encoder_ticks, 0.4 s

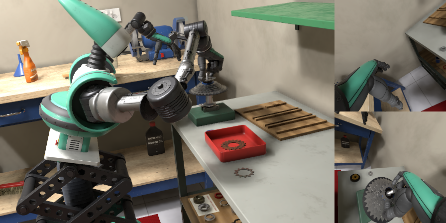R joints 120 55 -70 113 99 -78 19, 511 -104 971, -6 4 -100, 73 69 -1, 33, tips 16 14 109, 16 79 109, 6 45 62, -10 43 56, -22 42 51. L joints 82 83 -21 129 88 -97 42, 453 298 985, 0 -1 -100, -100 0 0, 96, tips 15 12 123, 21 -106 124, 4 -106 125, -13 -107 122, -28 -104 102. Torso joints 91. Base. Camera 109 -1364 1315, 18 93 -32, 97 -22 -12
3413,2679,1255,3336,3177,1165,2269,33,16,14,109,16,79,109,6,45,62,-10,43,56,-22,42,51,2984,2988,1812,3519,3046,941,2529,96,15,12,123,21,-106,124,4,-106,125,-13,-107,122,-28,-104,102,91,0,0,2048

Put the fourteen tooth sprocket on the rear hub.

3399,2682,1260,3324,3199,1173,2251,18,16,23,107,17,70,107,6,45,62,-11,42,56,-22,42,51,2984,2987,1812,3518,3045,940,2529,96,15,12,123,21,-106,124,4,-106,125,-13,-107,122,-28,-104,102,91,0,0,2048
